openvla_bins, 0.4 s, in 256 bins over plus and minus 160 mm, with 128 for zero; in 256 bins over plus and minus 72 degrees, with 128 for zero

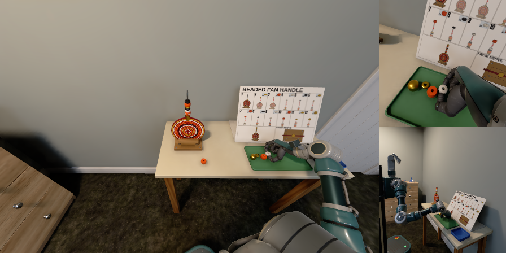R 390 145 654, -41 67 62, 4 -67 74, 13, tips 18 27 107, 18 65 109, 7 45 63, -10 42 56, -22 42 51. Base. Head -25 42. Camera 555, 0 -74 -67

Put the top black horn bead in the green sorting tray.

91 92 108 128 128 128 58 127 124 128 127 133 127 128 128 133 128 127 133 128 127 132 128 128 128 128 128
